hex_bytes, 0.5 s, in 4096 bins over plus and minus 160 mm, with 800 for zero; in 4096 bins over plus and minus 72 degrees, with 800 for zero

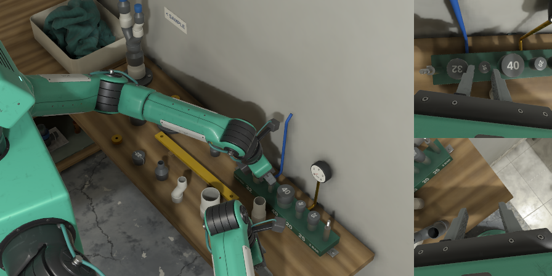R 114 1268 809, 42 90 9, 18 1 -98, 55. L 146 1332 1123, 40 90 19, 43 -1 -90, 31. Base. Camera 2190, -1 73 69, 100 1 0

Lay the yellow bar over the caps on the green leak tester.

8008008008008008007F76CD6F36B97148009ED9AB800800800
